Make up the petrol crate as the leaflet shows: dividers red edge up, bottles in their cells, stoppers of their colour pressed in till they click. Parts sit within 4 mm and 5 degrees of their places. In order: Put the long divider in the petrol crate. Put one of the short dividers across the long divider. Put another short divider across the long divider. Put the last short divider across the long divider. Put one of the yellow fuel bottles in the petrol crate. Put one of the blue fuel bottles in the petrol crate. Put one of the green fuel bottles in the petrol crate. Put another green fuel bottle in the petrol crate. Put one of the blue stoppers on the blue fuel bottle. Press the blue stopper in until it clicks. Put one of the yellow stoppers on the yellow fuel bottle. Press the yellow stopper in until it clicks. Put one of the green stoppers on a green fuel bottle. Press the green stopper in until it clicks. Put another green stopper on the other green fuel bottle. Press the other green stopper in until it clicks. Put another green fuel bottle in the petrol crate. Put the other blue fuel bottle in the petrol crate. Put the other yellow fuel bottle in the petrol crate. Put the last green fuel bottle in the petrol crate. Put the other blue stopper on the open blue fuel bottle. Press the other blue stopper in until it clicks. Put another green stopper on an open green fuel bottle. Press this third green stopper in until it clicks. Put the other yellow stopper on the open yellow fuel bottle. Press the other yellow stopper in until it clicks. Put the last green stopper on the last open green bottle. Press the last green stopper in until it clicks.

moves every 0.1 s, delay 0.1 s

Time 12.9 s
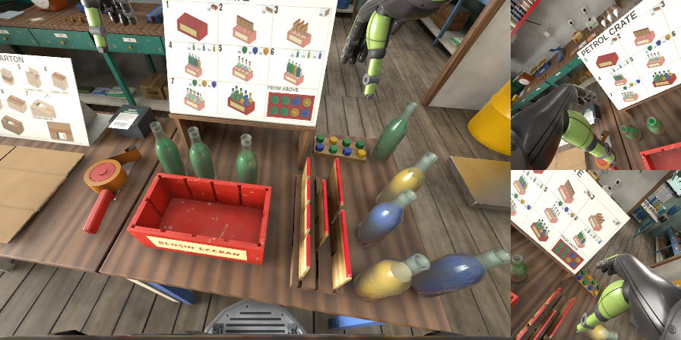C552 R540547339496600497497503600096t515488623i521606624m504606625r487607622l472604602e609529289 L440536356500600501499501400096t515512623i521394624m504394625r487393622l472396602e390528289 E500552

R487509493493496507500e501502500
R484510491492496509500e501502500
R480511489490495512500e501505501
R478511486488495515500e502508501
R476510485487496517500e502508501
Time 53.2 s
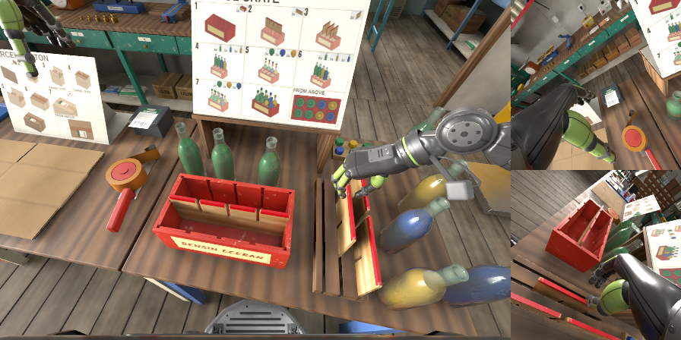C552 R556606317500600500402500520018t514530625i523563626m507563626r490540566l479539560e630550258 L404546357500600500500500400096t515512623i521394624m504394625r487393622l472396602e376538274 E500552

R504502499500499500500
hold
hold
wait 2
R499499499
L500499498
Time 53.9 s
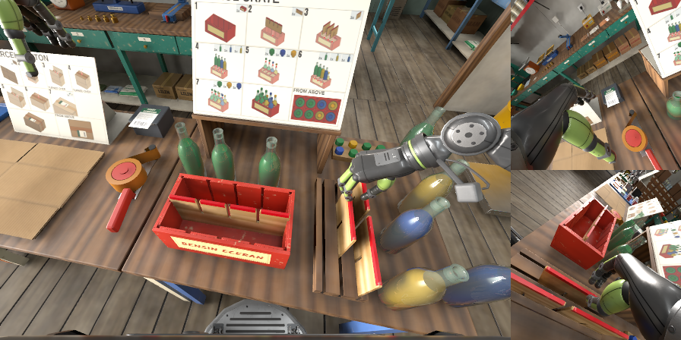C552 R557607317500600500402500518018t514530625i523563626m507563626r490540566l479539560e630551258 L404546357500600500500500400096t515512623i521394624m504394625r487393622l472396602e376538274 E500552

hold
hold
hold
R500509499t501504499i500497499m500497499
R500519500t501509498i500495499m500495498r500500498l500501498
R501522500500499500500t500505500i500494500m500494500r500500501l500501500 L500499499
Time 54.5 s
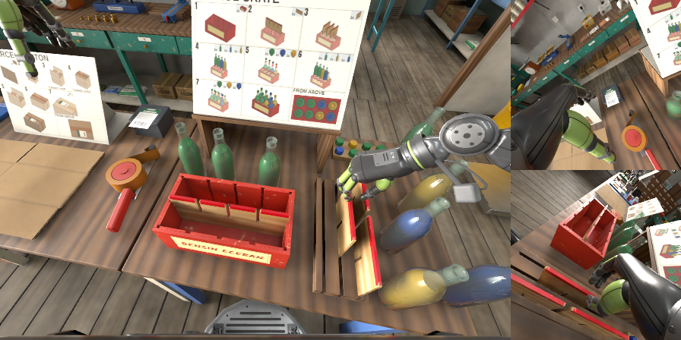C552 R557610317500600500402500518015t515532624i523561625m507562625r490540566l479539560e630552259 L404546357500600500500500400096t515512623i521394624m504394625r487393622l472396602e376538274 E500552

R501519499r500500501
R500511499t500501501i500496500m500496500l500500501
Rt500503501i500494500m500494500
R500499499t500504500
Rt500502499i500498499m500499499
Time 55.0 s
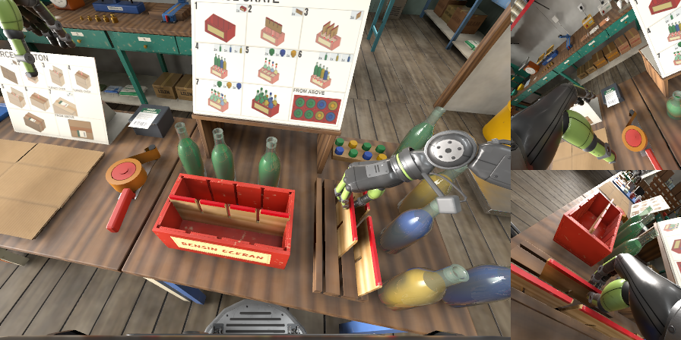C552 R557617317500600500402500517004t515536625i524554626m507554626r490540566l479540560e629553260 L404546357500600500500500400096t515512623i521394624m504394625r487393622l472396602e376538274 E500552

Rt501512495i499496497m499497497r500500498l500500499
Rt502520492i498492496m499493495r500500497l500500497
Rt503524490i497489495m499490495l501500497
Rt503522491r500500497
Rr500500497l501501498
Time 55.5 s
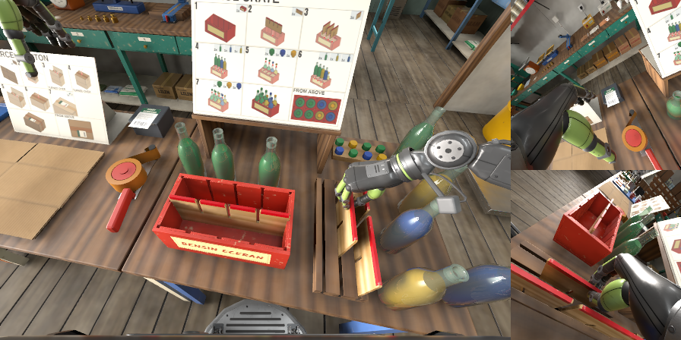C552 R557617317500600500402500518001t515538624i524554625m507554625r490540563l479540557e629553260 L404546357500600500500500400096t515512623i521394624m504394625r487393622l472396602e376538274 E500552

Rl500500498
R500497499r500500497l500500498
R500487499l500500498
R500474499r500500497l500501498
R498461499
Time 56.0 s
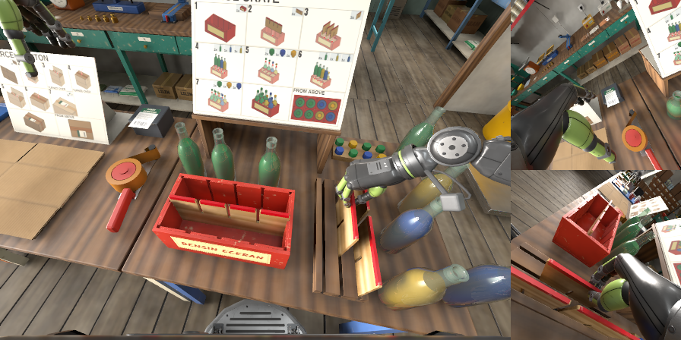C552 R557611317500600500402500518001t515538624i523554625m507554625r490540559l479540553e630552259 L404546357500600500500500400096t515512623i521394624m504394625r487393622l472396602e376538274 E500552

R494453499r500501498l500501498
R487452499e496485508
R479453499e494484516
R471458499r499501499l500501499e491484522
R463463499e487485529
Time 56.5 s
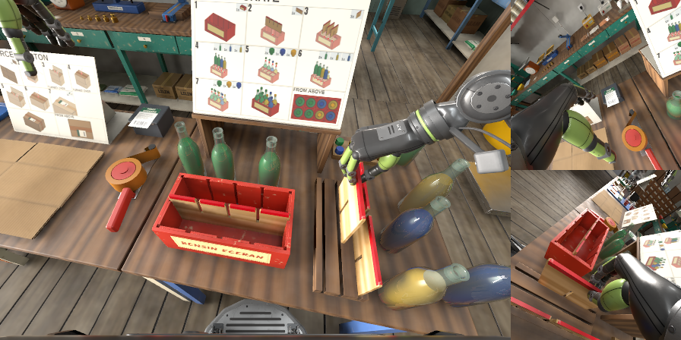C552 R548586317500600500402500517001t515538624i523554625m507554625r490541557l478542551e627544265 L404545357500600500500500400096t515512623i521394624m504394625r487393622l472396602e376538274 E500552

R458470499e483485533
R454475499500501500500r500502499e478480535
R451480499
R450484498
R450488499
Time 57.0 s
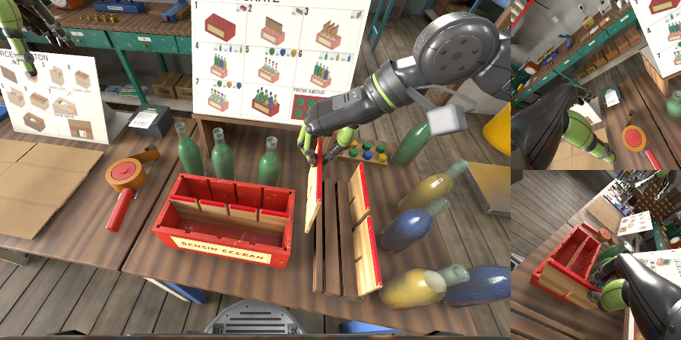C552 R523574317501600499402501518001t515538624i523554625m507554625r490543556l478542551e615534284 L404545357500600500500500400096t515512623i521394624m504394625r487393622l472396602e376538274 E500552

R451493499e465483532
R457503498e468487526
R466512498
R479517498
R491518499
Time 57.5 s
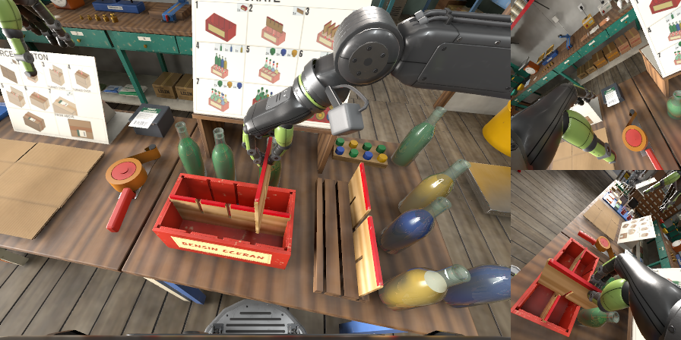C552 R502577317501600499402501518001t515538624i523554625m507554625r490543556l478542551e600529297 L404545356500600500500500400096t515512623i521394624m504394625r487393622l472396602e376538274 E500552

R499512499
hold
hold
hold
R501502497502498501500
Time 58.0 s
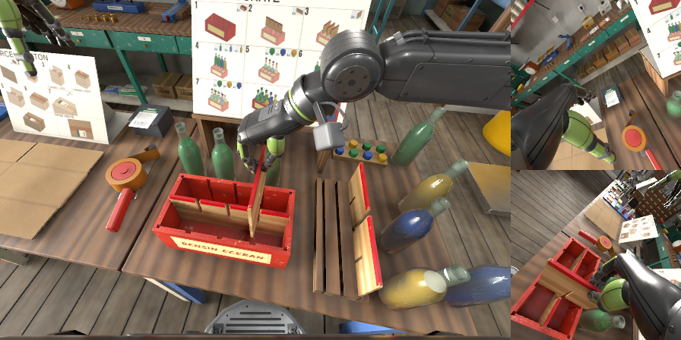C552 R501580317501600500402501518001t515538624i523554625m507554625r490543556l478542551e599531298 L404545356500600500500500400096t515512623i521394624m504394625r487393622l472396602e376538274 E500552

R502505495502497502500
R503503496501499502500
hold
hold
hold
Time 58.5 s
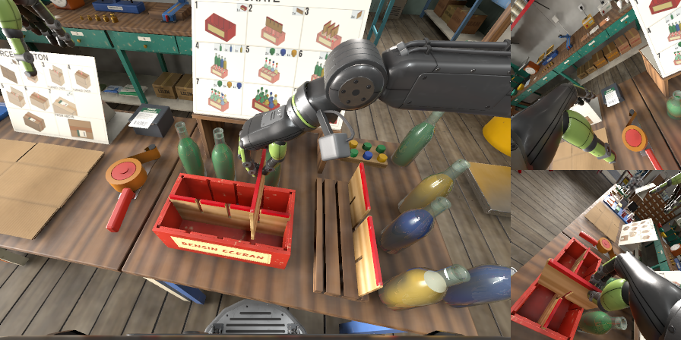C552 R501582316498600502401498516001t515538624i523554625m507554625r490543556l478542551e601532297 L404545356500600500500500400096t515512623i521394624m504394625r487393622l472396602e376538274 E500552

R500500499
hold
R501501499
R501503499
R501504499
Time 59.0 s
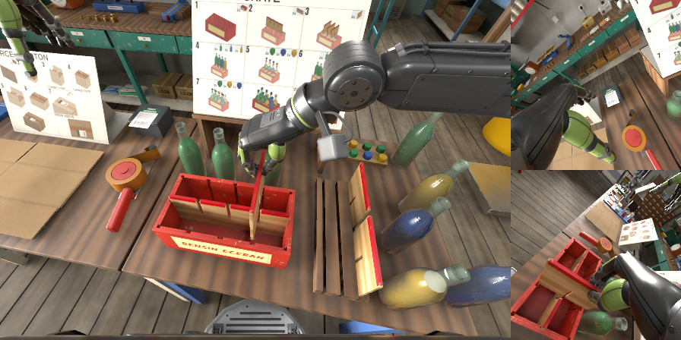C552 R501583316499600502401498516001t515538624i523554625m507554625r490543556l478542551e601533297 L404545356500600500500500400096t515512623i521394624m504394625r487393622l472396602e376538274 E500552

R501504499
R501504498
R501504498
R502504499
R502504499
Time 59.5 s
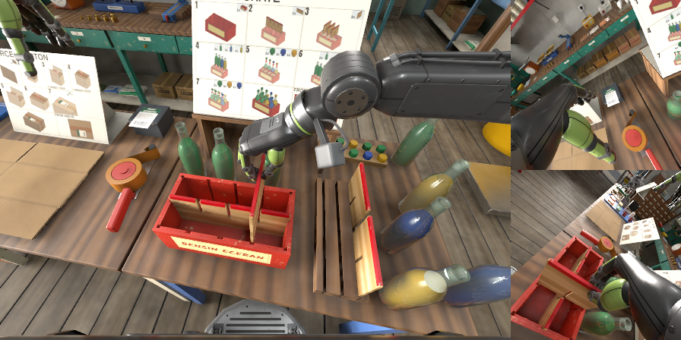C552 R501586316499600502401498516001t515538624i523554625m507554625r490543556l478542551e601534298 L404545356500600500500500400096t515512623i521394624m504394625r487393622l472396602e376538274 E500552

R501503499
R501504499
R501504499
R501503498t502521492m499490495e499498500
R501502498
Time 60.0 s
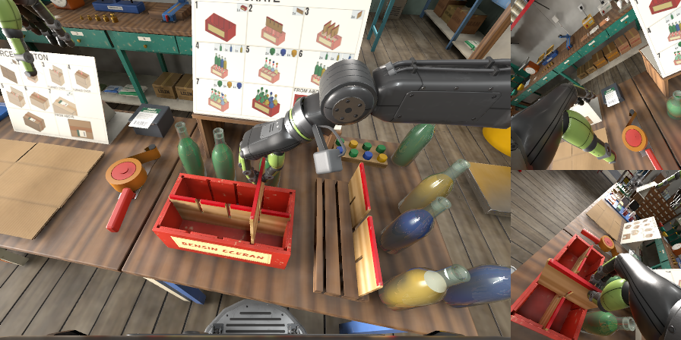C552 R501588316499600502401498516001t515538624i523554625m507554625r490543556l478542551e601535298 L404545356500600500500500400096t515512623i521394624m504394625r487393622l472396602e376538274 E500552

R500501498
R501502498
R501503499
R502505500499500500500
R502506500
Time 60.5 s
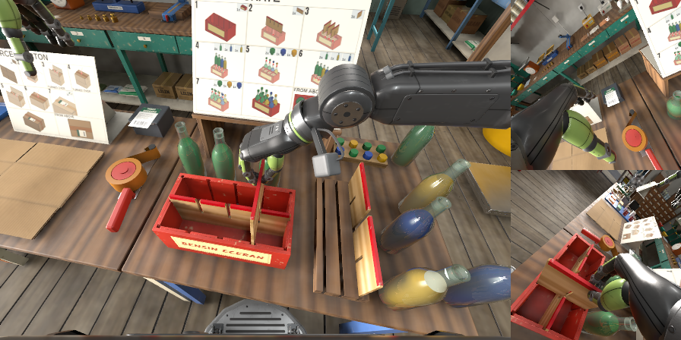C552 R501590316499600501401498516001t515538624i523554625m507554625r490543556l478542551e600535298 L404545356500600500500500400096t515512623i521394624m504394625r487393622l472396602e376538274 E500552

R501505500498500500500
R501503501
hold
hold
R501499499500500501500
hold
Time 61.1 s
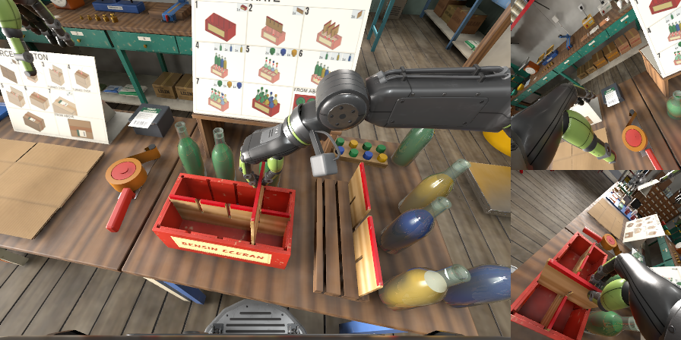C552 R501592316499600499401499517001t515538624i523554625m507554625r490543556l478542551e600537298 L404545356500600500500500400096t515512623i521394624m504394625r487393622l472396602e376538274 E500552

R501501499
R502508499
R502516499499500500500
R501522499
R501526499
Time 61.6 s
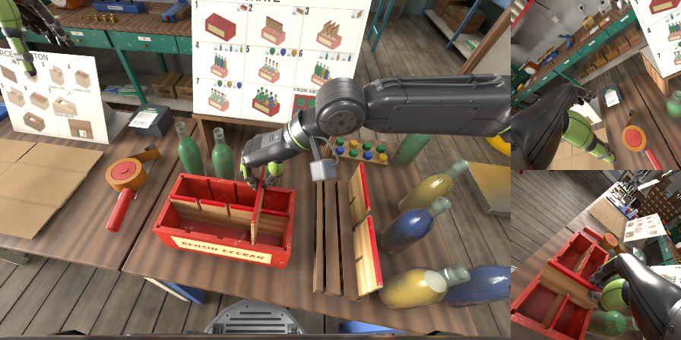C552 R502597317498600498401498517001t515538624i523554625m507554625r490543556l478542551e600541299 L404545356500600500500500400096t515512623i521394624m504394625r487393622l472396602e376538274 E500552

R501531499e497514504
R501532498e499514503
R501525498e497513503
R501518498e498510502
R501512499
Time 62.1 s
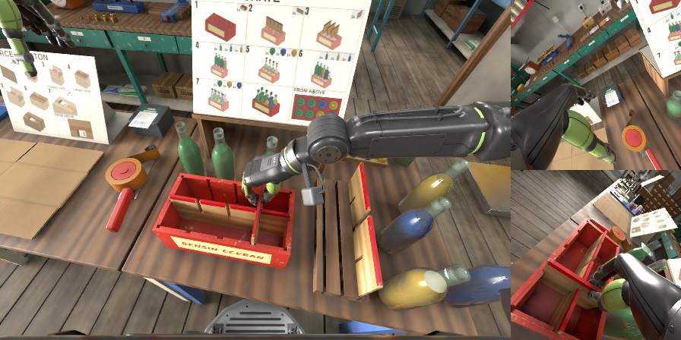C552 R501613317498600498401498517001t515538624i523554625m507554625r490543556l478542551e599548301 L404546356500600500500500400096t515512623i521394624m504394625r487393622l472396602e376538274 E500552

R501510498t502514495i499493498m499493497
R501504499t500503499i500498499m500498499
Rt500498500i500501500m500501500
Rt500497500i500504500m500504500
Rt500494500i500507500m500508500r500499501l500500501
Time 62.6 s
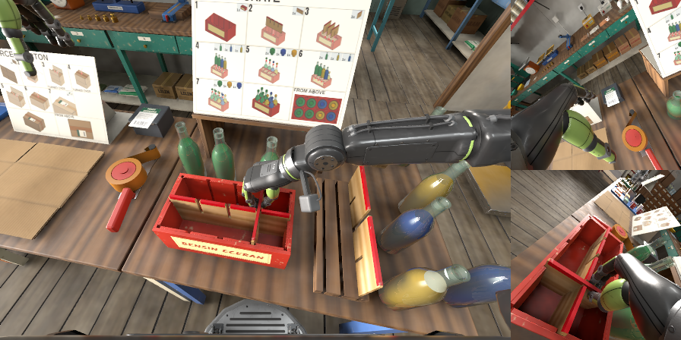C552 R502616317498600498401498517004t515536624i524555625m507555625r490543556l478542551e599549301 L404545356500600500500500400096t515512623i521394624m504394625r487393622l472396602e376538274 E500552

R501499499t500494500i500507500r500498504l500498503
Rt500497500i500504500r500499503l501497504
Rm499501500r500499506l500499503
Rl500500502
Rr500500502l500500502
